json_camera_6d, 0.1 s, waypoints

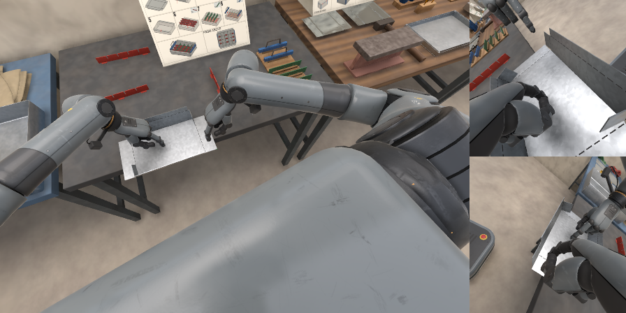R -31 -91 671, 22 34 91, -93 35 9, 0, tips 35 77 94, 30 110 120, 6 40 65, -13 38 60. L -321 -39 720, -17 48 86, -92 24 -32, 0, tips 35 -77 94, 30 -110 120, 6 -41 64, -13 -37 59. Base. Camera 1459, 0 -42 -91
{"right": {"position": [-0.031, -0.091, 0.671], "rotation": [0.288, 0.872, -0.395, -0.933, 0.349, 0.090], "gripper": 0.000, "thumb": [0.035, 0.077, 0.094], "index": [0.030, 0.110, 0.120], "middle": [0.006, 0.040, 0.065], "ring": [-0.013, 0.038, 0.060]}, "left": {"position": [-0.321, -0.039, 0.720], "rotation": [0.361, 0.841, -0.403, -0.917, 0.242, -0.316], "gripper": 0.000, "thumb": [0.035, -0.077, 0.094], "index": [0.030, -0.110, 0.120], "middle": [0.006, -0.041, 0.064], "ring": [-0.013, -0.037, 0.059]}, "base": [0.000, 0.000, 0.000]}

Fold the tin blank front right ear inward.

{"right": {"position": [-0.021, -0.055, 0.677], "rotation": [0.295, 0.865, -0.405, -0.929, 0.359, 0.089], "gripper": 0.000, "thumb": [0.035, 0.077, 0.094], "index": [0.030, 0.110, 0.120], "middle": [0.006, 0.040, 0.066], "ring": [-0.013, 0.037, 0.060]}, "left": {"position": [-0.327, -0.026, 0.737], "rotation": [0.374, 0.835, -0.404, -0.895, 0.212, -0.392], "gripper": 0.000, "thumb": [0.035, -0.077, 0.094], "index": [0.029, -0.101, 0.124], "middle": [0.006, -0.041, 0.064], "ring": [-0.013, -0.038, 0.059]}, "base": [0.000, 0.000, 0.000]}
